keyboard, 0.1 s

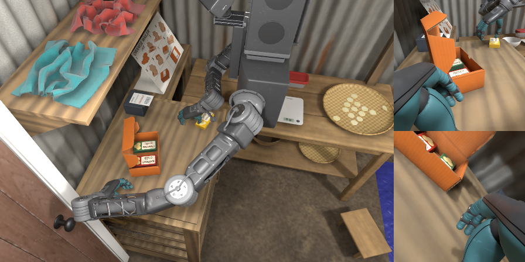R -49 1131 905, -2 98 22, -100 -2 -2, 64, tips 15 7 124, 21 86 125, 4 86 125, -13 87 121. L -302 1102 502, 50 86 8, 2 8 -100, 52, tips 15 -13 124, 21 -80 125, 4 -81 125, -13 -81 121. Base. Camera 1216, -1 80 60, 100 2 0

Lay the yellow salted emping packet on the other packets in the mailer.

R> d3 f1 w4 e2 x1 L> x1
